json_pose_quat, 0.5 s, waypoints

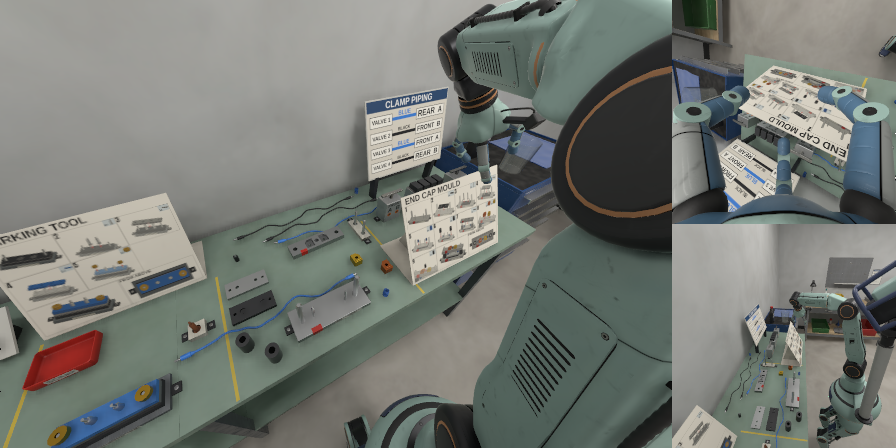R 409 -266 412, -8 -54 -84, 14 82 -55, 86, tips 0 -51 147, 44 25 147, -44 25 147. Base. Head -15 45. Camera 49 189 673, 68 -18 -71, -26 -97 0
{"arm": {"position": [0.409, -0.266, 0.412], "rotation": [0.018, -0.078, -0.955, 0.286], "gripper": 0.086, "thumb": [0.000, -0.051, 0.147], "index": [0.044, 0.025, 0.147], "middle": [-0.044, 0.025, 0.147]}, "base": [0.000, 0.000, 0.000], "head": [-0.260, 0.785]}

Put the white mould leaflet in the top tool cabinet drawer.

{"arm": {"position": [0.437, -0.287, 0.388], "rotation": [-0.027, -0.241, -0.950, 0.197], "gripper": 0.064, "thumb": [0.000, -0.044, 0.147], "index": [0.038, 0.022, 0.147], "middle": [-0.039, 0.022, 0.147]}}
